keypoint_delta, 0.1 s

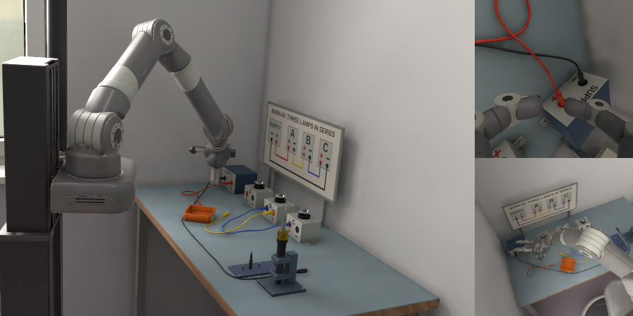R -35 593 2093, 1 77 64, 5 -64 76, 23, tips 0 -24 158, 30 124 157, 0 22 160, -30 123 159. Camera 1487, 2 24 97, 100 -7 0

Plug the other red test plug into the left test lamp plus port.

R484501487512501495522509489t500500500i500500500m500500500r500502498
